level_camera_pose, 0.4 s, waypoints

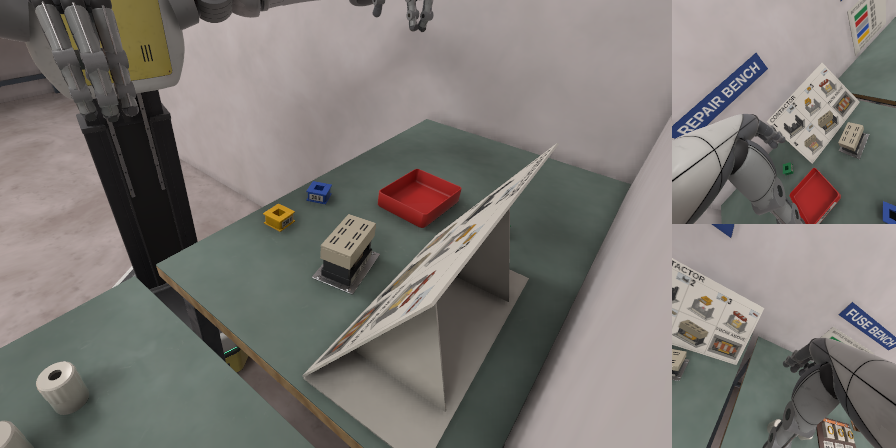R -241 146 431, 0 100 0, 55 0 -84, 104, tips 9 -10 133, 25 112 135, 7 113 135, -11 113 131. L 110 123 790, 0 100 0, -55 0 84, 104, tips 9 10 133, 26 -112 135, 7 -113 135, -11 -43 72. Camera 515, 2 60 80, 100 -4 0
R440537358500600500555500416104t500500500i500500500m500500500r500500500 L528531447500600500445500584104t500500500i500500500m500500500r500500500

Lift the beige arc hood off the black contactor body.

R445540360500600500558500418094t501506500i500495501m500492500r500492500 L527537444496600494442502582092t501493501i500509500m500508500
